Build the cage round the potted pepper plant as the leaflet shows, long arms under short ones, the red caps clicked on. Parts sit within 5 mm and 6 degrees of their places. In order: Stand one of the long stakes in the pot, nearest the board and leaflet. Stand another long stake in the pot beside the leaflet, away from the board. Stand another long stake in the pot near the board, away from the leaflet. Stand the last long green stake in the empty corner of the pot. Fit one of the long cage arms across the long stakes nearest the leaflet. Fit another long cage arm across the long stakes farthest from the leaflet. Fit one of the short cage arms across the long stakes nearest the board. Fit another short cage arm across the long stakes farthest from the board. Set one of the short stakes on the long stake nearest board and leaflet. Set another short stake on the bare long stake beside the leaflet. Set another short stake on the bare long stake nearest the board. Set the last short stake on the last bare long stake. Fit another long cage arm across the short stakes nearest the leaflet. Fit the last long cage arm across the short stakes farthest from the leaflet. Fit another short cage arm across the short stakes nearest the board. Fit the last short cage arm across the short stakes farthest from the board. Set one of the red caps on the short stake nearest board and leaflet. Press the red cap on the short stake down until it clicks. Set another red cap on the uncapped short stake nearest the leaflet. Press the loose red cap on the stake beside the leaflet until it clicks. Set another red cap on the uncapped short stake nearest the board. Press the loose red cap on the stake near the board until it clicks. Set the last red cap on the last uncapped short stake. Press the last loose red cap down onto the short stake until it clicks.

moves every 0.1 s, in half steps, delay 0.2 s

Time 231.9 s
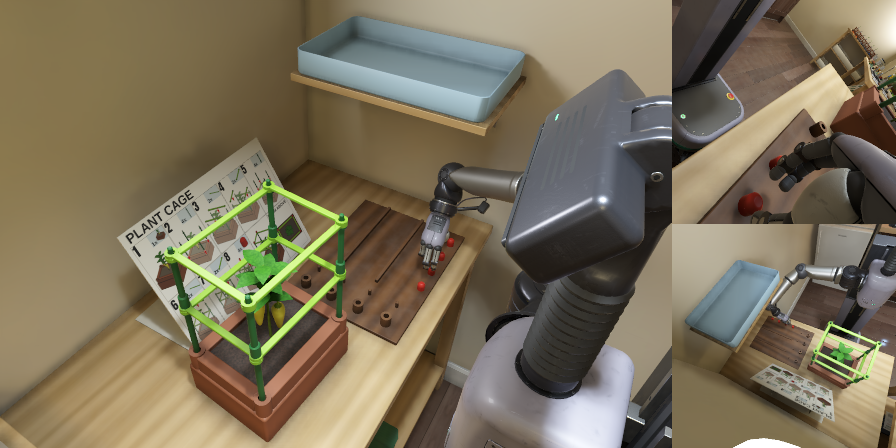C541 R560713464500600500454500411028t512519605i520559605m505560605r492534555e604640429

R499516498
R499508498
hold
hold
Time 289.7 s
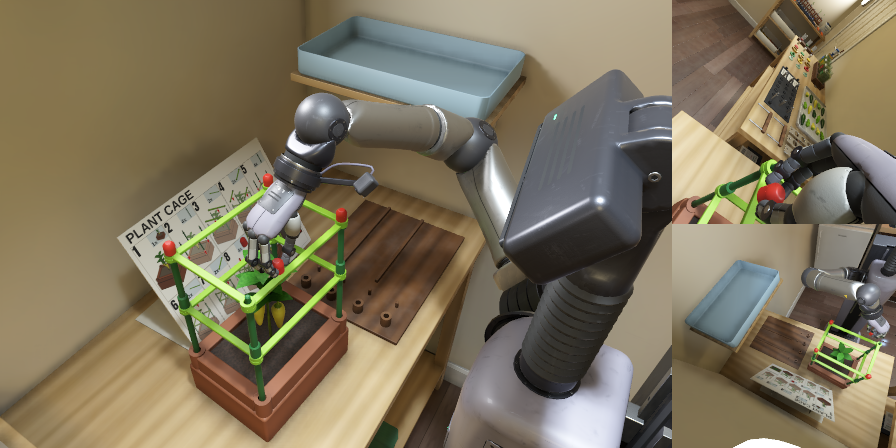C541 R477623369501600500430500429011t513528604i520551605m505551605r492536547e548607422

hold
hold
hold
hold
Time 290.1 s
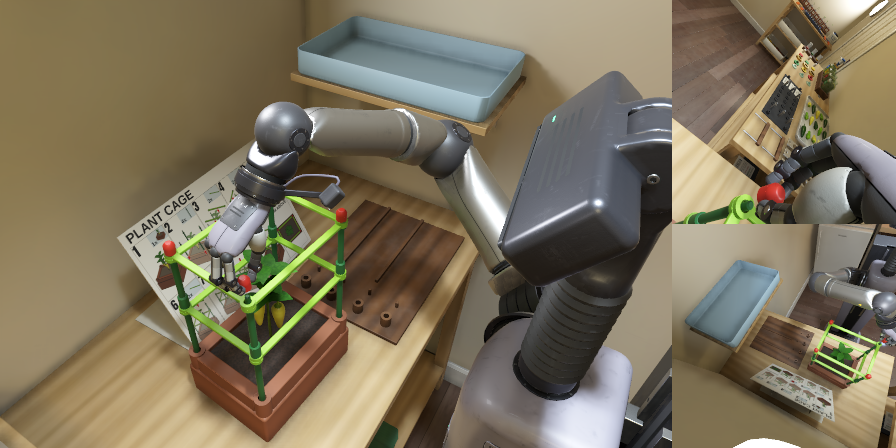C541 R471623364500600500433500426011t513528604i520551605m505551605r492536547e543606419

R501512502498500504500
R503524503495500507500
R504528505m500495498
R504522502
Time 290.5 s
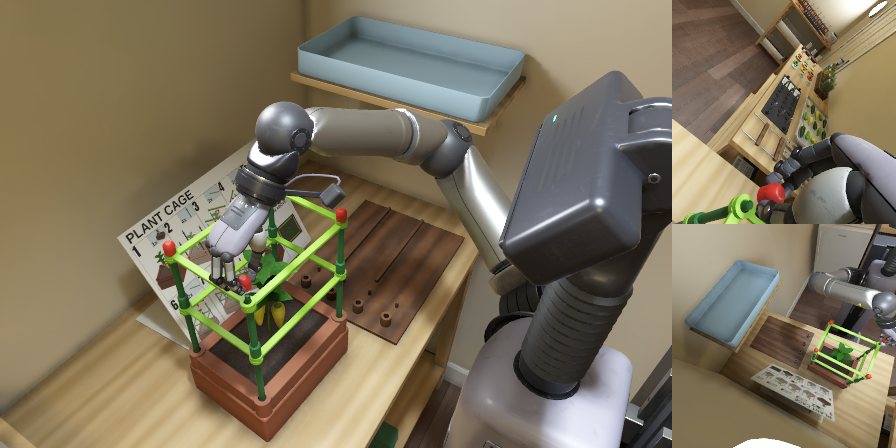C541 R471624364499600500433499426011t513528604i520551605m505551605r492536547e544607420

R502514499
R500512497
R499510496
R500510497
